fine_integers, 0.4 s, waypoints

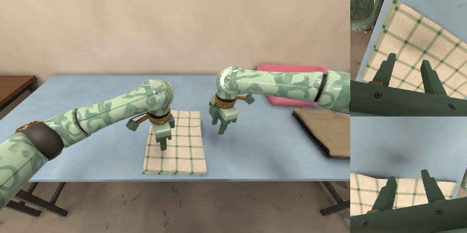R 541 -171 105, -1 -3 -100, -96 -29 2, 44. L 472 48 104, -1 0 -100, 96 27 -1, 45. Base. Head 0 45. Camera 161 0 544, 71 0 -71, 0 -100 0
54127,-17140,10509,24960,-18613,156,4438,47246,4783,10377,-18897,-24980,45,4537,0,0,0,-16,7847

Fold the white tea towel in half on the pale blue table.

55635,-11654,7833,22660,-21431,132,4439,54845,8677,7761,-21616,-22661,37,4237,-3,9,-2,-16,7844
